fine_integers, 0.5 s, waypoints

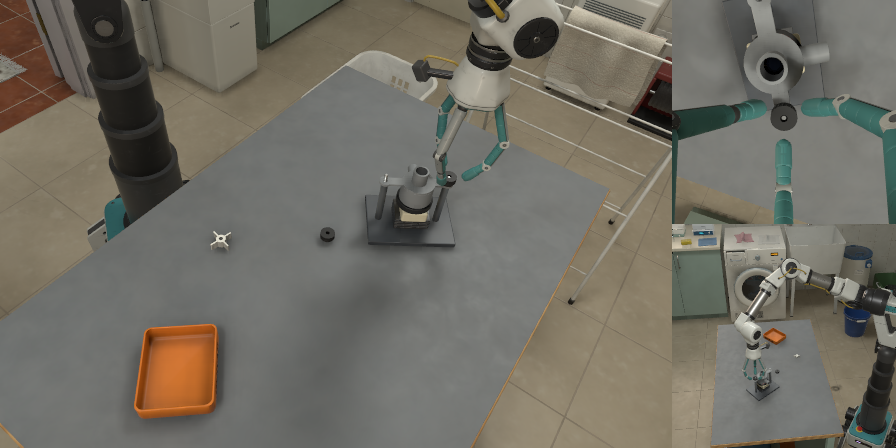R 480 -567 130, -1 0 -100, 87 50 -1, 36, tips 0 -24 200, 21 12 200, -21 12 200. Base. Camera 64 -1062 706, 27 59 -76, 94 -34 7
47997,-56658,13030,-15752,-27134,90,3580,0,-2428,19962,2112,1186,19996,-2129,1192,19979,0,0,0

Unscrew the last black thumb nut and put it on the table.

47998,-56752,11910,-16085,-26951,13,3597,0,-2399,19964,2103,1192,19999,-2142,1192,19975,10,-11,0
